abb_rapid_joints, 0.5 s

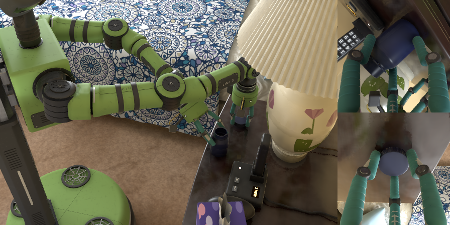R joints 84 19 -69 26 70 -93 -75, 643 -291 21, 0 -1 -100, -98 18 0, 46. L joints 89 -22 -109 55 -95 20 -72, 499 -353 49, 29 -76 -58, -20 54 -82, 63. Torso joints 552. Camera -26 -1067 969, 33 66 -68, 89 -45 0
T_ROB_R: MoveAbsJ [83.6,19.1,-69.0,25.5,70.0,-92.6,-74.9], vmax, fine, tool0;
T_ROB_R: g_MoveTo 45.8;
T_ROB_L: MoveAbsJ [88.5,-22.2,-109.3,54.5,-95.0,20.2,-72.5], vmax, fine, tool0;
T_ROB_L: g_MoveTo 63.0;
Set_torso [552.5];

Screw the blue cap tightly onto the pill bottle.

T_ROB_R: MoveAbsJ [86.6,39.3,-69.8,56.8,77.5,-103.4,-77.2], vmax, fine, tool0;
T_ROB_R: g_MoveTo 36.3;
T_ROB_L: MoveAbsJ [88.7,-22.1,-109.1,54.6,-94.8,20.4,-72.5], vmax, fine, tool0;
T_ROB_L: g_MoveTo 53.3;
Set_torso [550.6];
